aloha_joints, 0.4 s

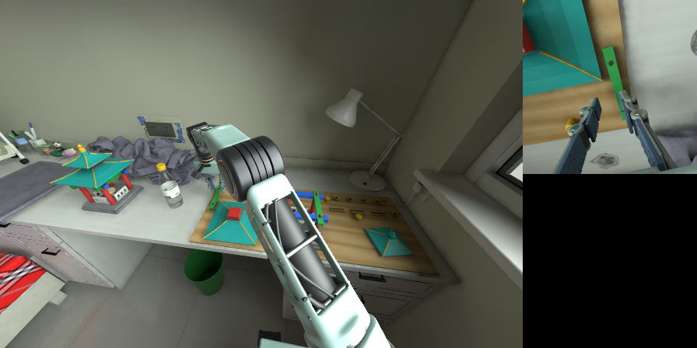R joints -44 49 -5 58 -3 65 38, 556 430 79, 18 0 -98, -8 100 -1, 33. Torso joints 217. Base. Camera 6 148 589, 79 12 -59, 15 -99 0
[-0.775, 0.859, -0.086, 1.005, -0.057, 1.141, 0.664, 0.24, 0.217, 0.000, 0.000, 0.000]

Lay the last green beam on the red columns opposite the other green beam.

[-0.788, 0.906, -0.086, 0.971, -0.060, 1.107, 0.677, 0.24, 0.217, 0.000, 0.000, 0.000]
